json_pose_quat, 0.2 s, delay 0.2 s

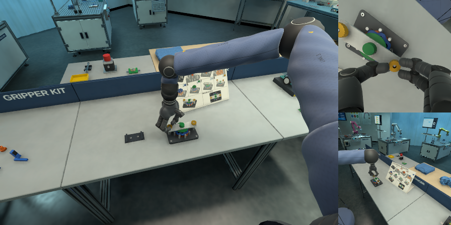R 704 -158 79, 1 0 -100, -53 85 -1, 19, tips 0 -23 159, 15 18 160, -15 19 160. Base. Head -13 44. Camera 138 -25 754, 70 -16 -70, -23 -97 0
{"arm": {"position": [0.704, -0.158, 0.079], "rotation": [0.004, -0.274, 0.962, -0.002], "gripper": 0.019, "thumb": [0.000, -0.023, 0.159], "index": [0.015, 0.018, 0.160], "middle": [-0.015, 0.019, 0.160]}, "base": [0.000, 0.000, 0.000], "head": [-0.228, 0.769]}

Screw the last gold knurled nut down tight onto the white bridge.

{"arm": {"position": [0.703, -0.156, 0.078], "rotation": [0.000, 0.113, 0.994, 0.002], "gripper": 0.004, "thumb": [0.000, -0.016, 0.155], "index": [0.015, 0.013, 0.157], "middle": [-0.015, 0.013, 0.157]}}
